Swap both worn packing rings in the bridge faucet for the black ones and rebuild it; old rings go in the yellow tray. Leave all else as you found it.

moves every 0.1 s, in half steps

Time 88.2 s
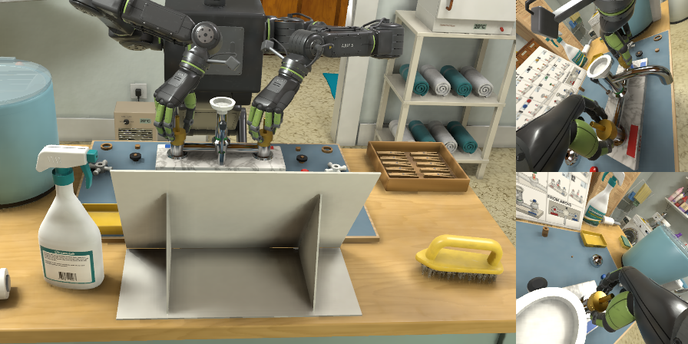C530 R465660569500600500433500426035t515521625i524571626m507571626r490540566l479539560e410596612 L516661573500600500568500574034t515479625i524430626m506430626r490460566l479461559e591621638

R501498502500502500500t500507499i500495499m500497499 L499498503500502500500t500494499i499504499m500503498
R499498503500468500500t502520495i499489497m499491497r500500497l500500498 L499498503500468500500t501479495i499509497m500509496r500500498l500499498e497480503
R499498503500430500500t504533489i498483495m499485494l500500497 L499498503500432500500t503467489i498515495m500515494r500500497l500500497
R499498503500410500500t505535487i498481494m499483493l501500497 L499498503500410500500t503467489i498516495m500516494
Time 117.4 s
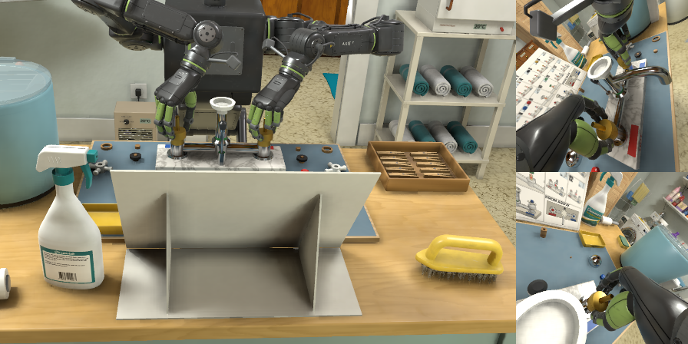C530 R465660569499600500432499427034t514523625i524571626m506572626r490540566l479539560e411595613 L516660573500600500568500573034t515478625i524429626m506429626r490460566l479461560e591619638

R499498503500470500500t504532489i498485496m499485494r500500497l501500497 L499498503500472500500t502468489i498515495m499514494r500500497e498480505
R498498501500434500500t505536487i498482495m499483494 L499498503500434500500t503464486i497518494m499517493l501500497
R498496501499414498500i498482495m500482494r500500497l501501497 L496498501500412500500t503464486i497518494m499518493r500500497l501499497
R498496501499406498500t505535487m500483494r500500497 L498498501500406500500t503466487r500500497
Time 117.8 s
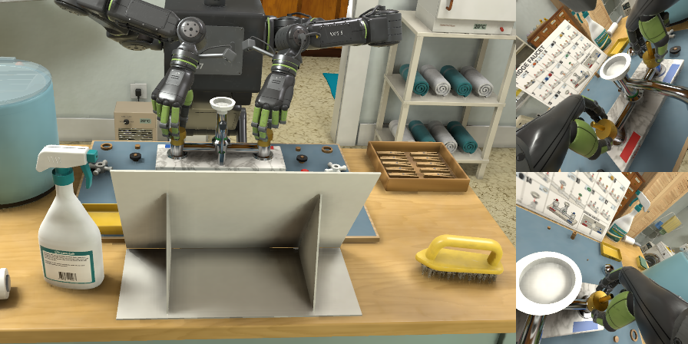C530 R465660570500600500474500403031t515524624i524570625m506570625r490540562l479540556e401596614 L516660574500600500526500596031t515476624i524430625m505430625r491460562l479460556e589613638

R498498501500402500500l500500498e410530522 L498498501500402500500l500500498e445454470
R501498502500400500500m500484494r500500497l500500498 L500498500500398500500i498518495r500500497l500500498
R501498502500400500500t504534487m500485494l500500498 L500498500500398500500
R501498502500404500500 L500498500500404500500t504467488i498517496m500517494r499500497l500499498e419468460
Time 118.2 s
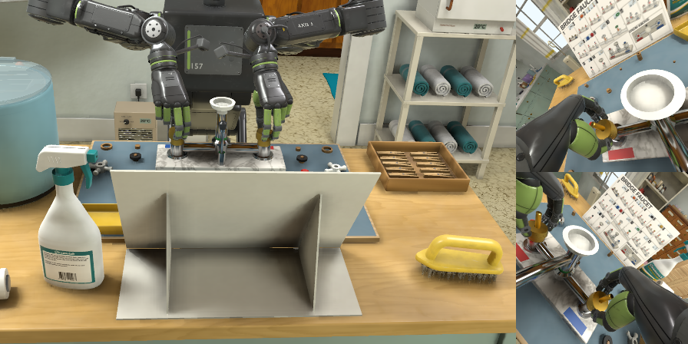C530 R465660570500600500546500411031t515524624i525570625m506570625r490540559l479540554e383605618 L515660573500600500455500589031t514476624i524431625m505430625r491460559l479460554e576604631

R501498502500408500500t504532488i497484495r500501498l500501498 L502500499500410500500
R503498501499426498500t503531489m500486495 L503498501500424500500t504468489i498515496m500516494r500499498l500499498
R503498501497460499500l500501498 L503500501502458499500t504470490i498514496m500515495
R503498501498486501500i498484496r500501499 Lt504472491i498513496m500514495
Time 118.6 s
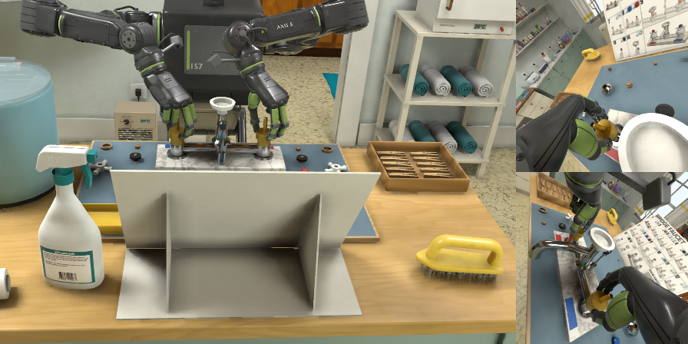C530 R465660569500600499578499438031t516524624i524570625m506570625r490541557l478541552e378613618 L515660573501600500422501562031t513476624i525432625m506430625r491459557l478459552e563601625

Rt502532489l500501499 Lt505473492i498512497r499499499l500499499
L501500502501500502500t505474492m500513496
Rr499501499 L501500502r499498499
hold
R503498503500498500500t501520495i499490498m500492498r500501500 L501500502500498500500t502484496i498507498m499508497r500499500
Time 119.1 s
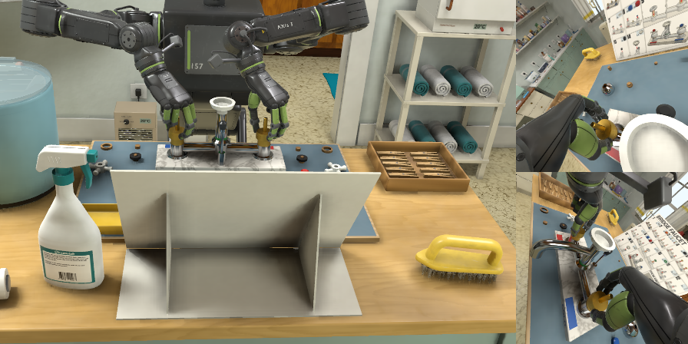C530 R465660569500600500579500438031t516524625i524570625m506570625r490542556l478542551e378613618 L516660573500600500422500562031t514477624i525431626m507430625r490458556l478458551e563601625

R503498503500492500500t500503500i500498500m500498500r501500500 L501500502500492500500t500497500i500501500m500502500r500501500
R503498501500502500500t500498500i500502500m500502500 L501500502500502500500t500502500i500498500m500498500
R501498502501538502500t500497500i500504500m500504500r500499500 L501500502501538502500t500504500i500496500m500496500r500501500e530498515
R501498504501572502500t500497500i500505500m500504500 L503498503501570502500t501504500i500495500m500495500
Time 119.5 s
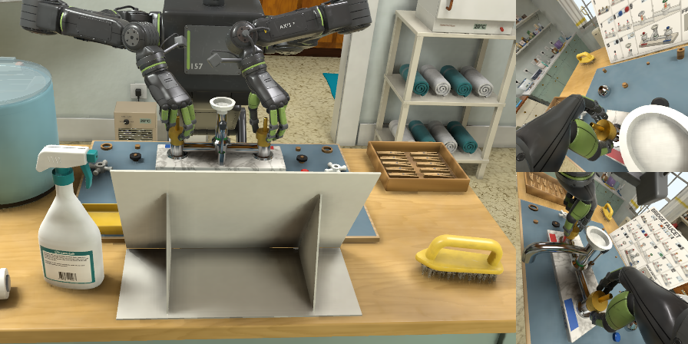C530 R464660569500600500568500427037t515520625i524573626m506572625r491542556l478542551e378611619 L515660573500600500433500574038t514480625i525428626m506427626r490459556l478458551e565601626

R504496505500588500500t501498500m500503500 L504496505500586500500t500503500
R503498503500594500500t500498500i499500500m500500499r500499502l500499501 L503498503500594500500t500502500m500500499r500500501l500501501
R502498499498598501500i500499500m500499500r500498503l500498503 L501498502498598501500t501500500m500501500r500502503l500500503e576534542
R502498499498602501500l500498504 L501498502498602501500t501499500i499501500r500501506l500501504
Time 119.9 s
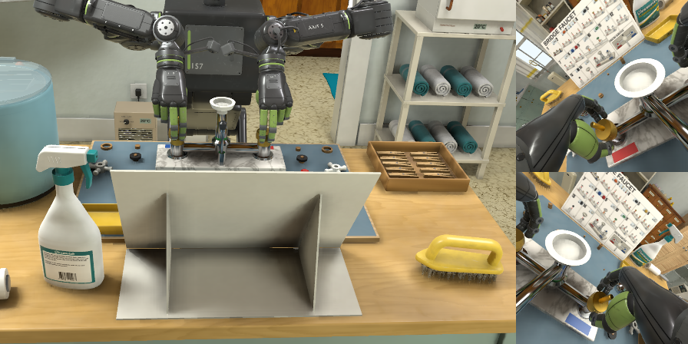C530 R465660569500600500505500400040t516518625i524574626m506573625r491540559l478540553e388602617 L516660573500600500496500600042t514482625i525425626m506425625r490460558l478459553e581606633

R501498502500602500500t500501500r500500505 L501496502498602501500m500501500r500501504l501502506
R499498503501596502500r500500505 L501496502498596501500r500500503
R498498501501590502500r500501503l501500502 L500496500501588502500t500499500r500499504l500501502e527536512
R498498501501560502500t499501500r500500502 L498496501501560502500l500500502
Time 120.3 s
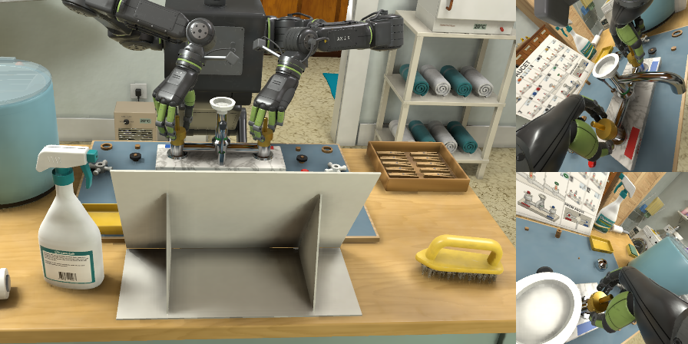C530 R465659569500600499446500416039t516519625i524574626m506573625r491540563l478540555e406596613 L516660573501600500554499584040t515481625i524426626m506426625r490460562l478461557e590615639

R499500503501524502500m500501500r500500502 L496496501499524503500r500499503
Rl500500502 Lr500500502
Ll501500501
Rl500500502
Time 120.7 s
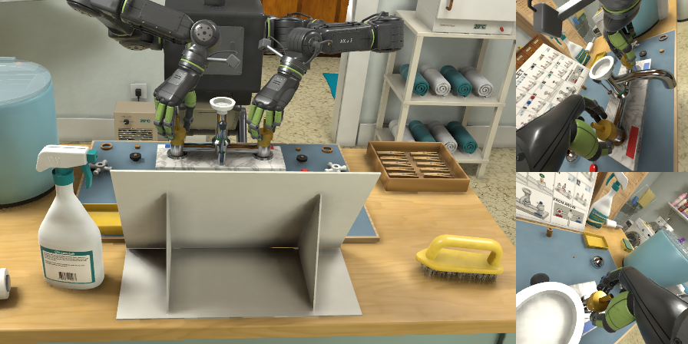C530 R465660569499600500437499422039t515520625i524574626m506574625r491540565l479540558e409596612 L516660573500600500563500578039t515481625i524426626m506426625r490459566l478460559e591617639

Rr499500501 L500498500500500500500
R498498501499502498500t500506500i500494500m500495500l500499502 L500498500500502500500t500495500i500506500m500505500
R498498501499510498500 L498498501500508500500
R499498503500514500500t500506500i500494500m500495500 L499498503500512500500t500495500i500506500
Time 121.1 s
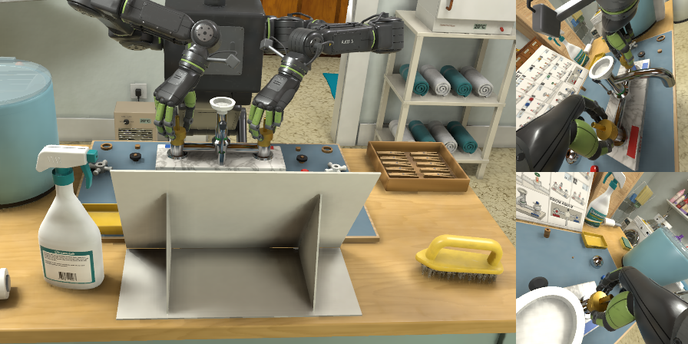C530 R465660569500600499435500424034t515522625i524571626m506572626r490540566l478539560e410596612 L516660573499600500565501576035t515479625i524429626m506429625r490459566l479461559e591617639

R499498503500510500500t501506499i499497499m500498499 L499498503499512498500t500495499i500504499m500501500
R499498503500494500500t502519495i498491498m500491497r500501498l501501498 L499498503499496498500t501482495i499510497m500507497r500500498l500500499
R499498503500458500500t504531489i498485495m499485494r500500497 L499498503500458500500t503469490i498516495m499513495r500500497l500500497
R499496503500428500500t504536486i498482494m499482493l501501497 L499498503500426500500t504464487i497519494m499516494
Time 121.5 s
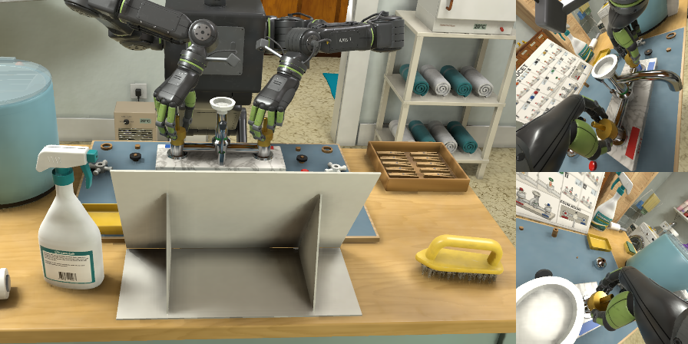C530 R465660569500600500448500415031t515525625i524569625m506571625r490540564l479540558e407596612 L516660573500600500552500585031t514476624i525430626m506431625r490459564l479460557e591616639

R497496503500412500500i498481494m499481493r500500497l501500497e420512519 L497498503500412500500r500500497e471454491
R496496501500404500500t503535486r500500497 L496498501500406500500i497520494r500500497l501499498
R496496501500402500500l500500498 L498498501500400500500l501499498
R498496501499400498500t502533487i497483495m500483493r500500497l500500498 L498498501500398500500r500500497l501499498e425456460
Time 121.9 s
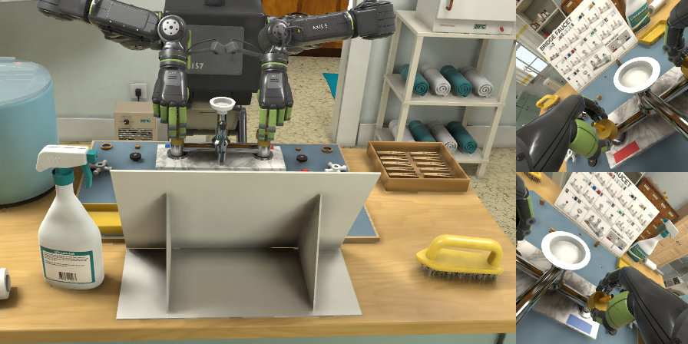C530 R465660570499600500516501401030t516525625i524569625m505571625r490540561l479540555e390601616 L516660573500600500484500599030t514476624i524430625m505431625r490459561l479460555e582607635

R498498501499400498500t501530489i497484496m500484494l500500498 L498498501500400500500t505467488l500500498
R498496501499404498500t501529490i498485496m500485495r500501497l500501498 L498498501502404499500
R500498500500410500500t501528491i498485496r500501497l500501498 L500498500502410499500t505468489i497518495m500513496r500499497l500500498e420480464
R500494500499436498500t500527491m500486495l500501498 L500496500500434500500t506469489l500499498
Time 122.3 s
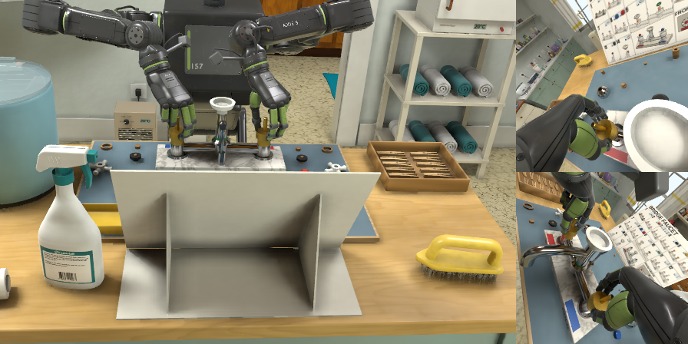C530 R465659570499600500574500433030t516525625i524569625m505571625r490541558l478541552e379612618 L516659573500600500426500568030t513476624i524431625m505431625r490459558l479460553e566601627

R500492500499470498500t500527491i498486496r500501498l500501498 L501492502500468500500i498517495m500512495
R500490500t499526491i498487496m500487495 L501492502t507471490i498516495m501512495r500499499l500499499
Rt499526492r500502499 Lt506472491m501511496
Lr499499499
Lt505472491i498515496r499499499
Lt505474492i498514496m500510496
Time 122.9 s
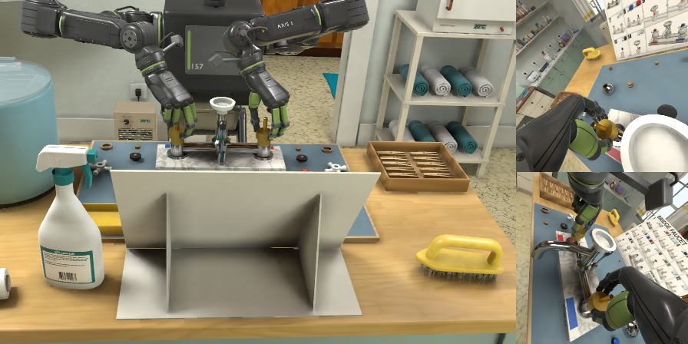C530 R465659570500600500579500439031t516524625i524569625m505571625r490543556l478542551e378614618 L516659573500600500421500562031t514477624i524431626m506431625r490458556l478458551e563600625

R500494500500498500500t499513497i499494499m500494498 L498494501500498500500t502487497i499507498m500505498
R500496500500492500500t500499500i500501500m500501500 L498498501500492500500t500501500i499500500m500499500r501500500
R500498500500512500500t500498500i500503500m500503500e501486504 L498500501501512502500t500502500i500498500m500498500
R500498500500550500500t500496500i500504500m500504500 L500500500501550502500t501504500i500496500m500496500
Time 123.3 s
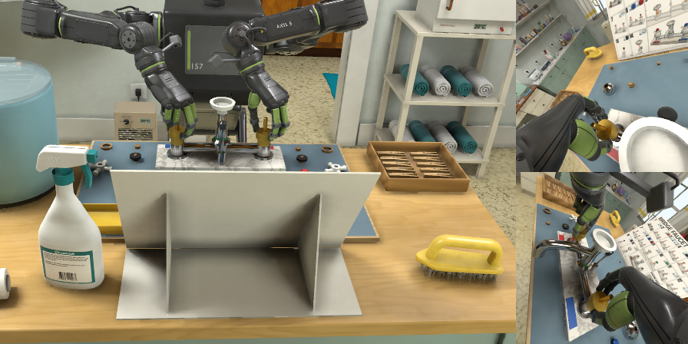C530 R465659570500600500580500440033t517523625i524570626m505572625r490543556l478542551e378613618 L516659573501600500420501560033t513478624i524430626m506430625r490458556l478458551e563600625

R501498502500578500500t500496500i500504500m500504500 L501500502501578502500t501504500i500496500m500496500
R503498503500590500500m500502500 L501500504500590500500e574518536
R503498501500594500500t500497500i500501500m500499500r500499502l500499501 L501498504500594500500i500499500m500499500r500502502l500501502
R503498501500598500500t499500500i500499500r500497503l500499504 L501496504500598500500t501499500r499501504l501502503
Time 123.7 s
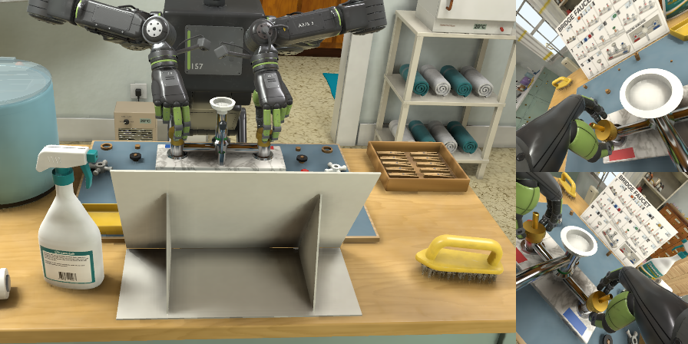C530 R465659570500600500527500404042t516518625i524575626m505575625r490542556l478541551e385603618 L515660573500600500474500596042t514482624i524426626m506426625r491458556l478458551e578604632

R503498501500604500500m501499500r500498506l500499503e588454478 L501498504500602500500l501502506e571544539
R503498501500602500500r500499504l501499505 L501500502498602501500t501498500r500501506l500501504
R501498502500596500500r500500503 L501498502499596503500r500501505
R499500503501582502500t499501500r500500502l500500503 L500498500501582502500r500501505l500500502
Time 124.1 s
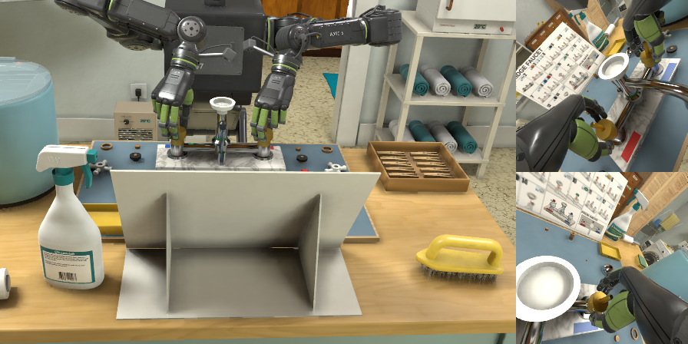C530 R465659569501600499455500410040t516519625i524574626m506574625r490540562l478540556e403596614 L516660573501600500545500589040t515481624i524426626m506426625r490460563l478460557e590614638

R499500503501548502500r500500502l500500502 L498496501499548503500r500500502
Rr500500502 Lr500500502
R495500504502502499500r500500502l501500501 L497498503500502500500l500500501
Rr500500502l501500501 Ll500500501
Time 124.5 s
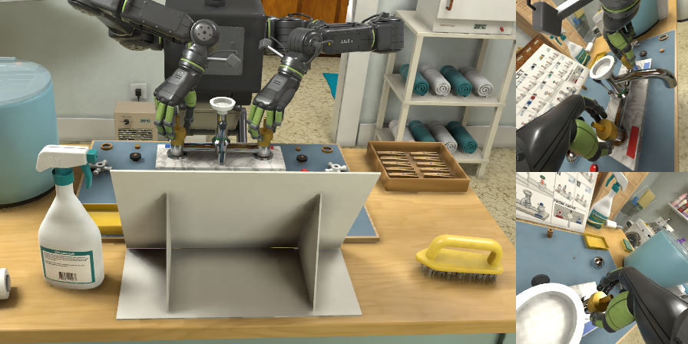C530 R465659569500600499437499422039t515520625i524574626m506574625r490540564l478540558e409596613 L516660573500600500563501577040t515481624i524426626m506426625r490460566l478461558e591617639

R499498503r500500502
R501498502500502500500t500506500i500494500m500495500l500499501 L500498500500500500500t500495500i499506500m500505500l501500501
R501498502500508500500 L500498500500506500500
R499498503500512500500t500507500i500494500m500495500 L499498503500512500500t500495500i500506500m500505500
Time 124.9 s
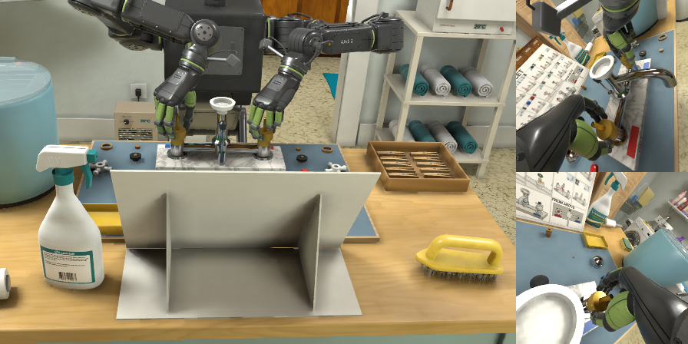C530 R465659569500600500435500424035t514522625i524571626m506572626r490540566l479539559e410596612 L516660573500600500565500576035t515479625i524429626m506429625r490460566l479461559e591617639

R499498503500512500500t501509498i499496499m500496499 L499498503500512500500t500498500i500502500m500501500e500500500
R499498503500500500500t503522493i498490497m500490496r500500497l500501498 L499498503500500500500t501484496i499508498m500506498r500500498l500500499
R499498503500466500500t505534488i497484495m499484494l501500497 L499498503500466500500t502471491i498514496m500512495r500500497l500500497
R499498503500432500500t505534488i498483495m499484494r500500497l501501497e439502514 L499498503500432500500t503464486i498519494m499516493
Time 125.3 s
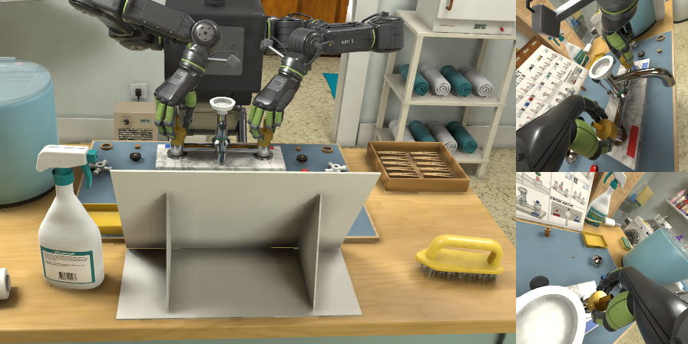C530 R465660569500600500440500420032t514524624i524570625m506571625r490540564l479539558e408596613 L516660573500600500560500580032t515477624i524430626m506430625r490460565l479461558e591616639

R498498501500414500500t504535486i498481494m499483493r500500497l501501498 L499498503500414500500t503466487r500500497
R498498501500406500500i498480494r500500497l501500498 L496498501500406500500t503466487i497520494m499518493r500500497l501499498
R498498501499402498500r500500497l500500498 L498498501500402500500l501499498
R498498501499400498500r500500497l500500498e415540523 L498498501500400500500i497519494r500500497l501499498
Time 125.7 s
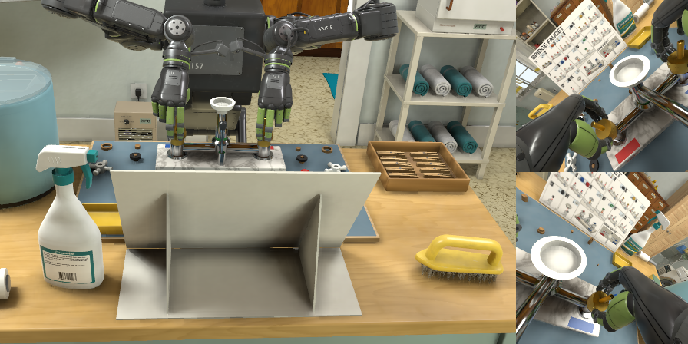C530 R465660570500600500503500400031t514524624i524570625m505570625r490540561l479540555e391601616 L516660573500600500498500600031t515476624i524431626m506430625r490460561l479460555e583607635

R499498503500400500500 L500498500502398499500t503467488m500517494r500500497l500500498
R501498502500404500500t505534487i497482494m500484494r500501497l500501498 L500498500502404499500
R500498500499410498500 L501498502500410500500t503469489i497517495m500515495r500499497l500500498
R500496500499430498500t505533489i497482495m500485495l500501498 L501496502500428500500t503470490i497516495l500499498
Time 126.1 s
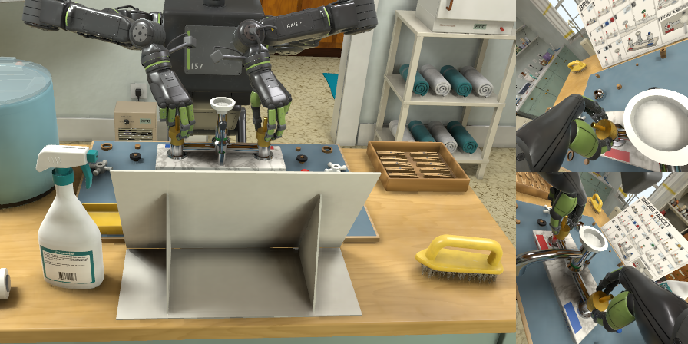C530 R465659570500600500568500426031t514524624i524570625m505570625r491541558l479541553e379610619 L516660573500600500433500574031t515476624i524431625m506430625r490460559l479460553e567602627

R501492502500464500500 L501494502500462500500t503471490m500514495
R503490503500488500500t503532488i498483495m500486495r499501499 L501492502i498516496r499499499
Rt502531489m500487495l500501499 Lt503472491l500499499
Rt502529490i498483495 Lr500499499
